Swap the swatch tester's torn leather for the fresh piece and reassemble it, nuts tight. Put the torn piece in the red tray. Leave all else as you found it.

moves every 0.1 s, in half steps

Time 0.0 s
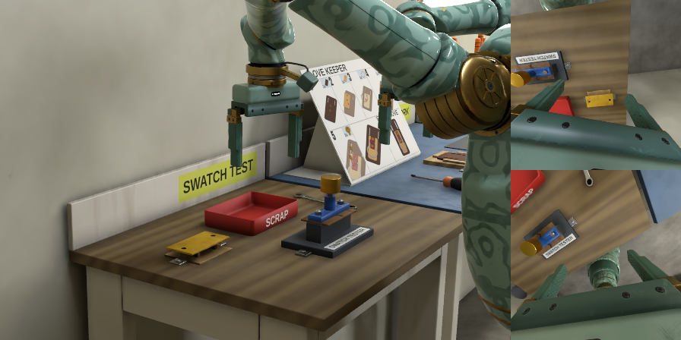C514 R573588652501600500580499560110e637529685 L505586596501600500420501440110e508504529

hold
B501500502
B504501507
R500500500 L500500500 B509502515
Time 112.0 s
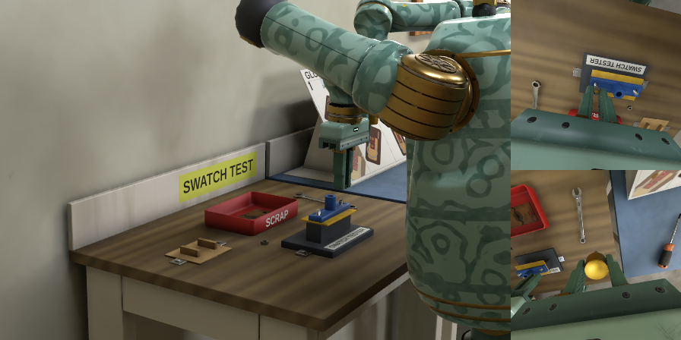C514 R560587698500600500555500583037e630533718 L543610645500600500441500419012e503525592

L500500500
L498508501
L496514499
L496520499
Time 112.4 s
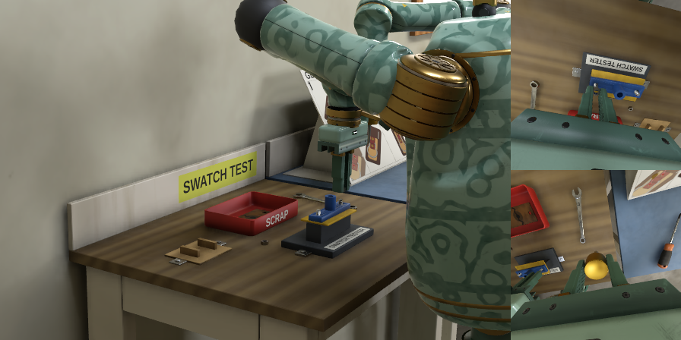C514 R560587698500600500555500583037e630533718 L542612645500600499441500419012e502526592

L498522501
L502518499
L502512499
L501510498
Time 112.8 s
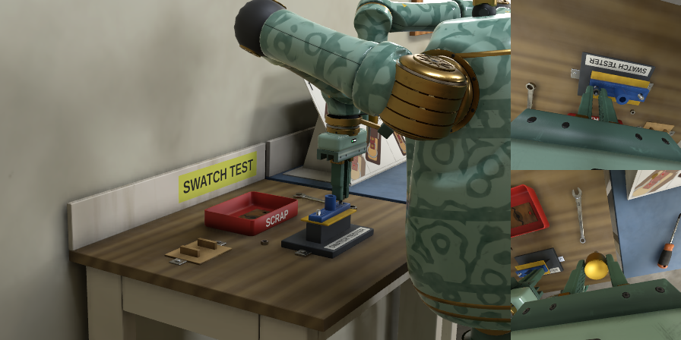C514 R560587698500600500555500583037e630533718 L542615645500600500441500419012e502529593

L499508498
L501506498
hold
hold
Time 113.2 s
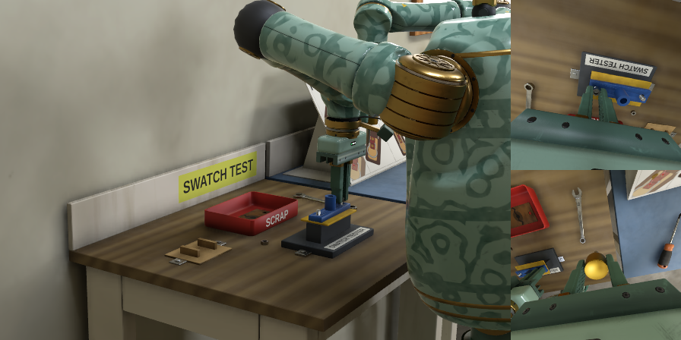C514 R560587698500600500555500583037e630533718 L542616645500600500441500419012e502529593

L501500498500510500500
L503500497500524500500
L503500495498550501500
L503502495498578501500e486536496
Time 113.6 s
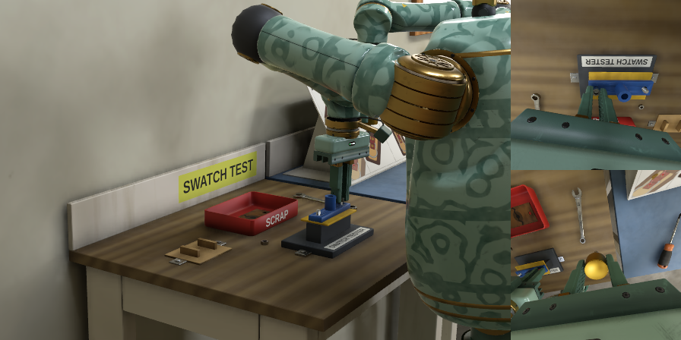C514 R560587698500600500555500583037e630533718 L542616645500600500423500436012e501531593

L501502496498598501500
L501502496498608501500
L500502494498612501500
L500502494498612501500
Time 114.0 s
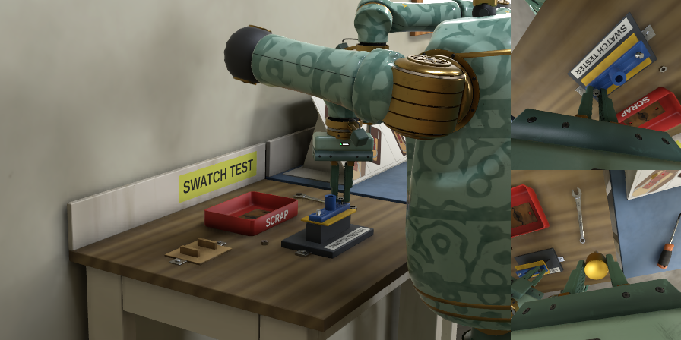C514 R561587698500600499555500583037e630533718 L542616645500600500400500509012e498540591

L498502494498614501500
L498502494498614501500
L496502495499614502500
L496502495499612502500
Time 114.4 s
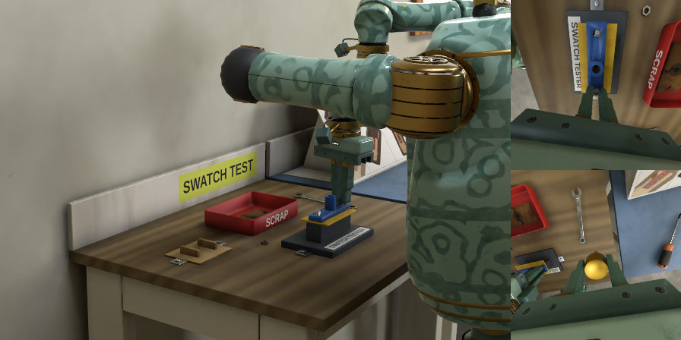C514 R561587698500600500555500583037e630533718 L543616645500600500438500578012e497547590

L494502495499612502500e496544493
L494502495499612502500
L493502496499612502500
L493502496499612502500
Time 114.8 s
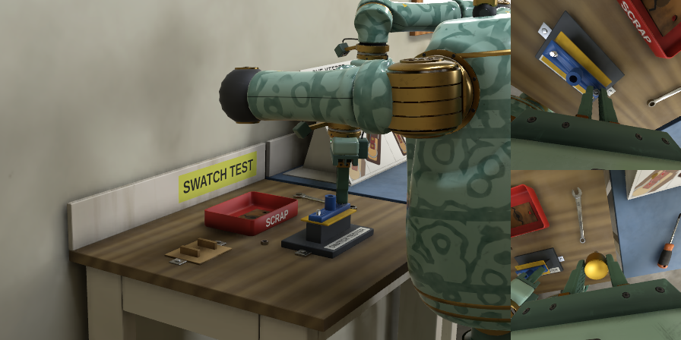C514 R561587698500600500555500583037e630533718 L543616645501600500514500599012e496556589

L493502498499612502500
L493502498499612502500
L493502498499612502500e507542496
L494502500499612502500
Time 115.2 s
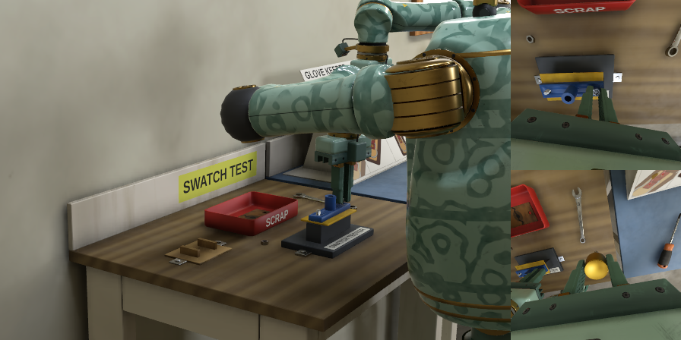C514 R561587698500600500555500584037e630533718 L543616644501600499582500558012e497563588

L494504500501612502500
L494504500501612502500
L496504501501612502500
L496504501500608500500e514540498
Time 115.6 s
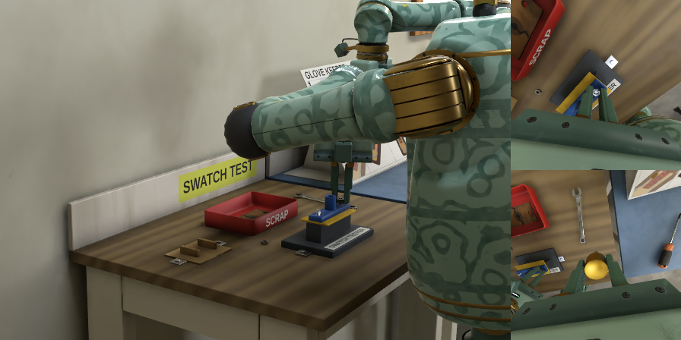C514 R560587698500600500555500583037e630533718 L542616644500600500598500481012e498570587

L498504501500592500500
L498504501500570500500
L498504501500542500500
hold
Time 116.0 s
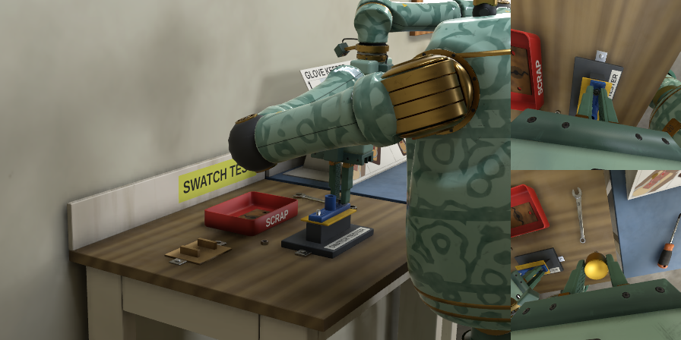C514 R560587698500600500555500583037e630533718 L542616645500600500582500442012e500575587

hold
hold
L500502500500490500510
L501502498501476502509
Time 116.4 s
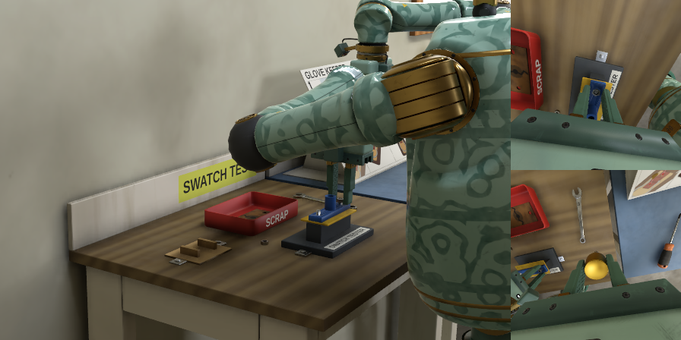C514 R560587698500600500555500583037e630533718 L542617645500600500584499446022e500575587

L501500498501448502500
L501498498500420500500e492478502
L500498500500400500500
L500498500502390499500
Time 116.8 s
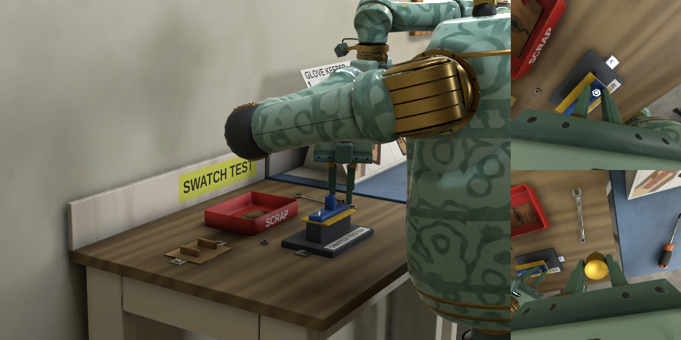C514 R560587698500600500555500583037e630533718 L542617644500600499600500502021e499570587

L500498500502386501500
L500498500500384500500e492466502
L500498500500386500500
L502498499502386499500
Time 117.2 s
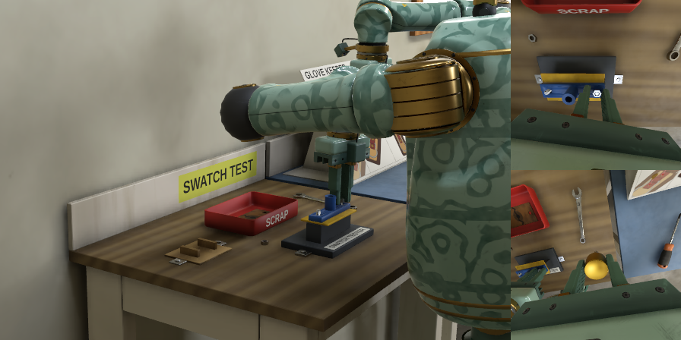C514 R560587698500600500555500583037e630533718 L542617645500600499565501576021e497563588

L502498499502386499500
L499498498500386500500
L499498498500386500500e500468506
L500498500500386500500
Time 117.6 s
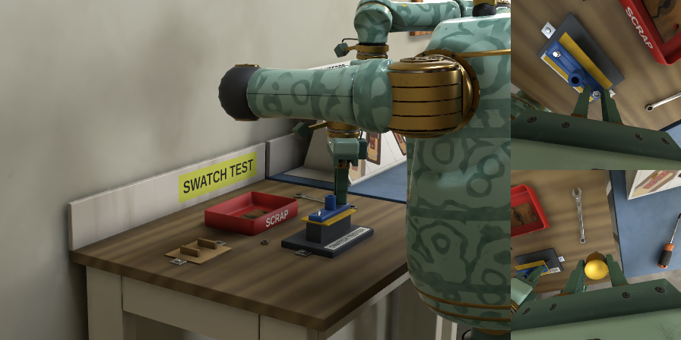C514 R560587698500600500555500583037e630533718 L542617644500600499488501599021e496555589

L502498499502386499500
L502498499502386499500
L502498499500388500500
L502498499500386500500
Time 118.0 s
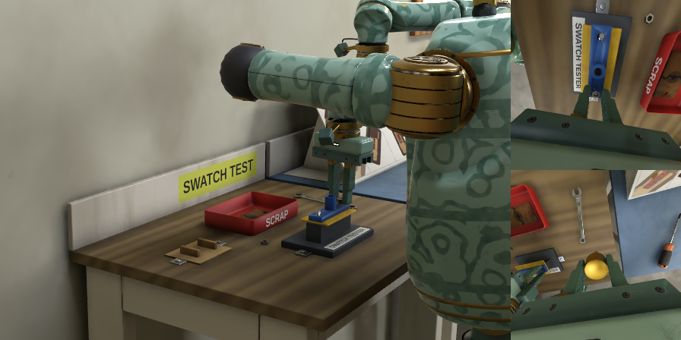C514 R560587698500600500555500583037e630533718 L542617645500600499419500558021e497547590

L502498499500386500500
L499500498502386499500
L499500498502386499500e507468504
L501498498502388499500
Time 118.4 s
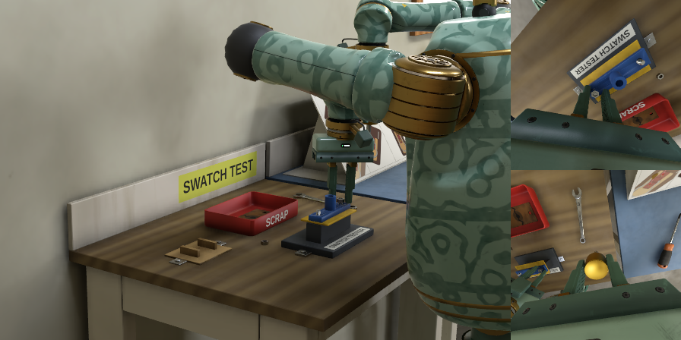C514 R560587698500600500555500583037e630533718 L542617644500600500402500479021e498538592

L502498499500388500500
L502498499500386500500
L502498499502386499500
L500498500502390499500
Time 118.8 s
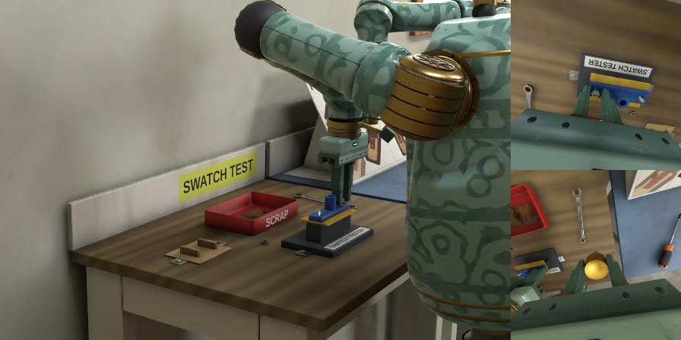C514 R560587698500600500555500583037e630533718 L542617644499600500450499414021e502530593

L499498498502406499500
L502498499500430500500
L502498499500460500500
hold
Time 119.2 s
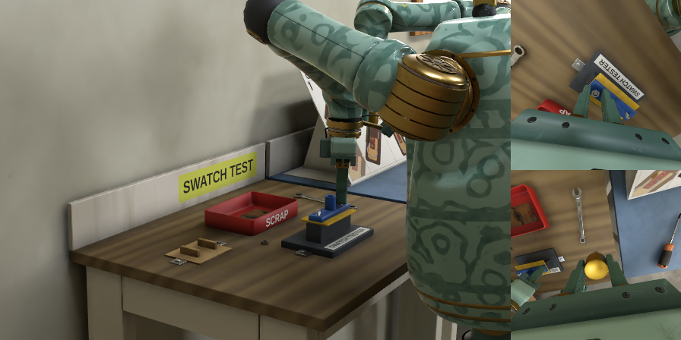C514 R560587698500600500555500583037e630533718 L542617644499600499491499400021e506524595

hold
hold
L499500498500510500479
L499500498500524500500
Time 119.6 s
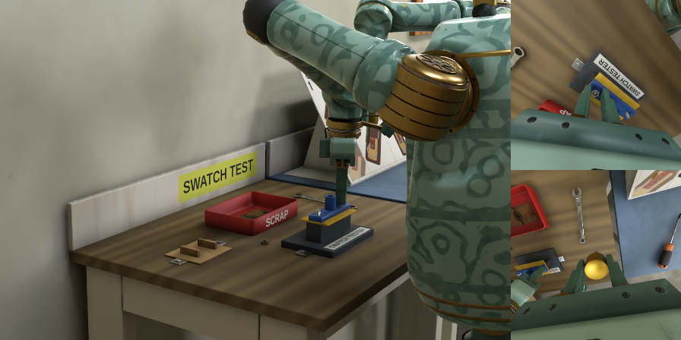C514 R560587698500600500555500583037e630533718 L542617645500600500486499401012e506524595

L500498500500554500500
L499500498500582500500
L499500498500600500500
L499500498498608501500
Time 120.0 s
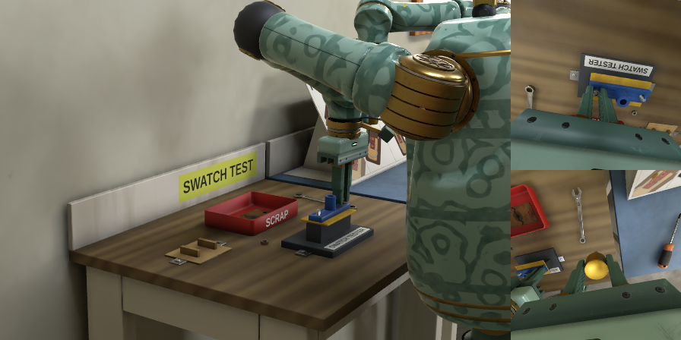C514 R560587698500600500555500583037e630533718 L542617645500600500432500427012e502530593

L499500498498612501500
L499500496498612501500
L499500496498614501500
L499500496498614501500
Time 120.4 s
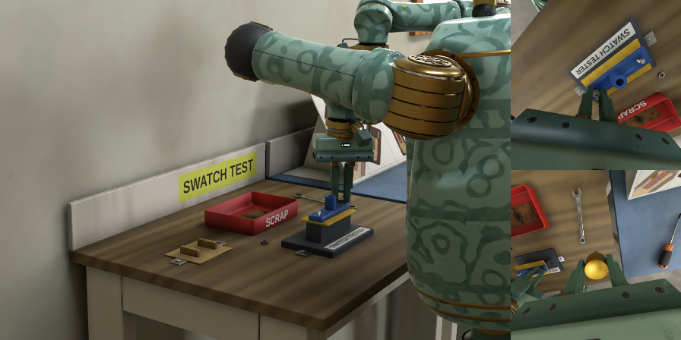C514 R561587698500600500555500583037e630533718 L542617645500600500400500501012e498538591

L499500496498612501500e490546493
L499500496498612501500
L499500496498616501500
L499500496498614501500
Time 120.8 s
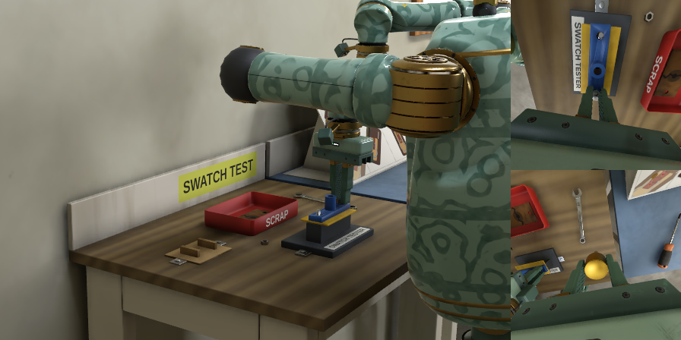C514 R561587698500600500555500583037e630533718 L542617645500600500433500574012e496547590

L499500496498612501500
L499500496498614501500
L499500496498614501500
L499500496498614501500e501542496
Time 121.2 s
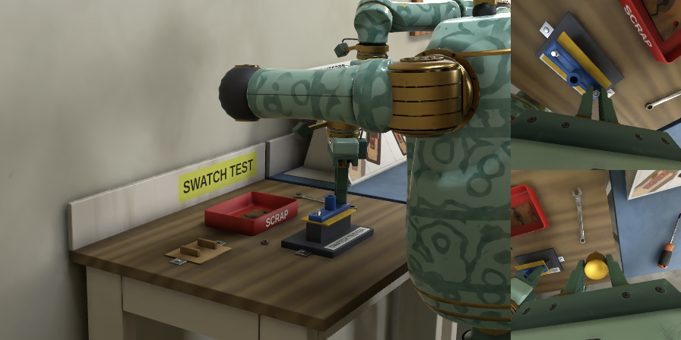C514 R560587698500600500555500583037e630533718 L542617645500600500510500600012e496555589

L499500496498614501500
L499500496498614501500
L498502494498614501500
L498502494500612500500
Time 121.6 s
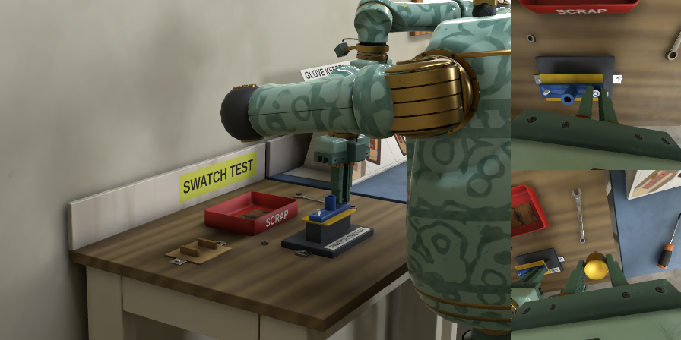C514 R561587698500600500555500583037e630533718 L542617645500600500580500560012e497563588

L498502494500614500500e509540495
L498502494499614502500
L498502494498614501500
L498502494498610501500e512536497
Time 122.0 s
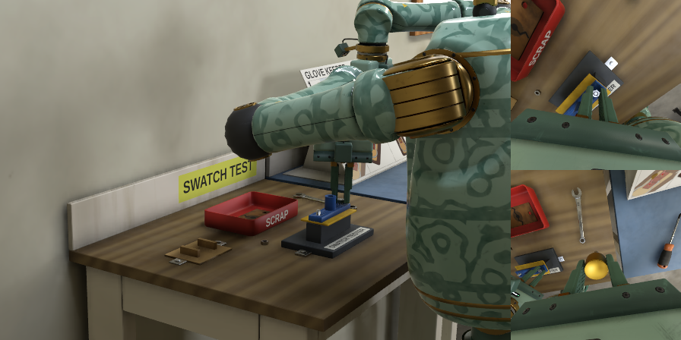C514 R561587698500600500555500583037e630533718 L542617645500600500598500482012e499570587

L498502494498594501500
L498502494498572501500
L498502494498540501500
hold
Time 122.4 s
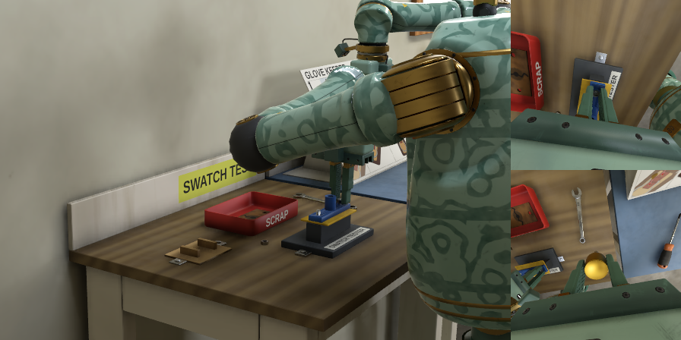C514 R561587698500600500555500583037e630533718 L542617645501600500581500442012e500575587

hold
hold
L498502494499490502510
L501502496499476502509
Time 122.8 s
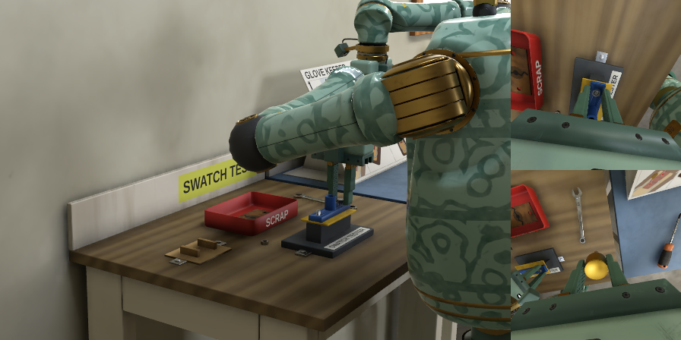C514 R560587698500600500555500584037e630533718 L542617645500600500584500446022e500575587

L503500497500446500500
L502498499500420500500e492478502
L502498499500400500500
L502498499500390500500
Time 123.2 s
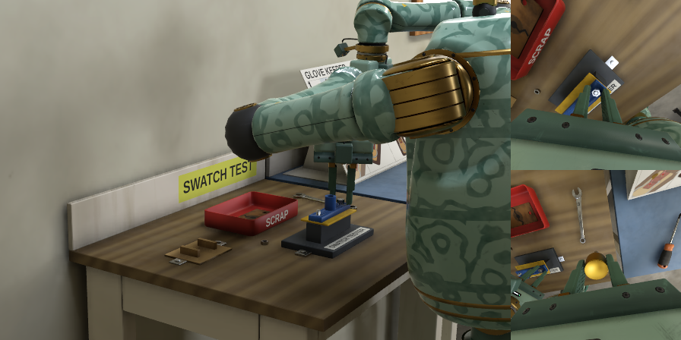C514 R560587698500600500555500583037e630533718 L542617644500600499600500503021e499571587

L500498500502386499500
L500498500502386499500e490468503
L501498498500386500500
L501498498500386500500
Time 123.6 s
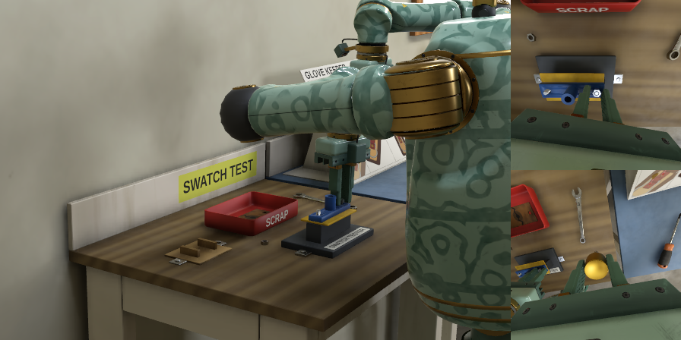C514 R560587698500600500555500583037e630533718 L542617644500600499565500576021e497563588

L500498500500386500500
L500498500500386500500e499468504
L502498499502386499500
L502498499502386501500
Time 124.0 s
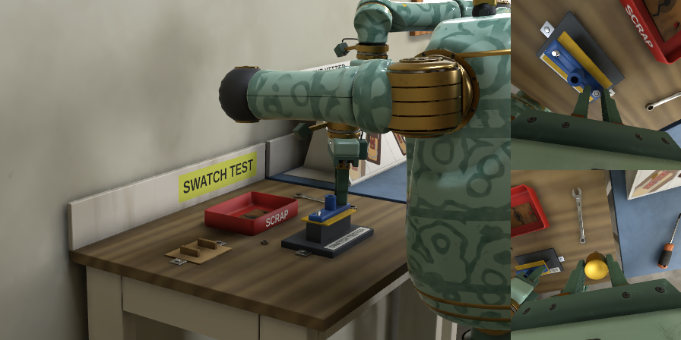C514 R560587698500600500555500583037e630533718 L542617645500600500488500599021e496555589

L502498499500386500500
L502498499500386500500
L502498499502386499500
L501498498502386499500
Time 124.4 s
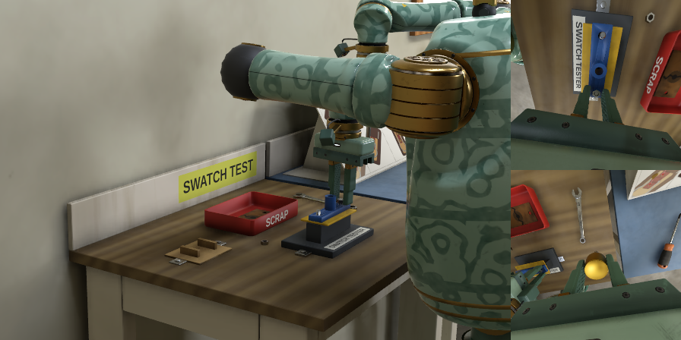C514 R560587698500600500555500583037e630533718 L542617645500600500419500558021e497546591

L499498498500386500500e506468505
L500498500500386500500
L500498500502388499500
L502498499502386499500
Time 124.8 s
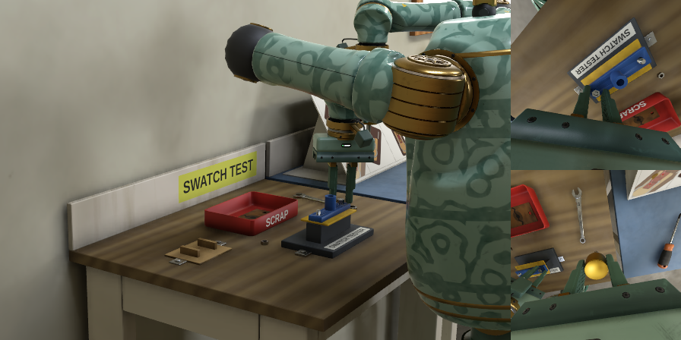C514 R560587698500600500555500583037e630533718 L542617645499600500402499480021e499539592

L501500498501386498500
L502500499502384499500
L502498499500386500500
L502498499500388500500
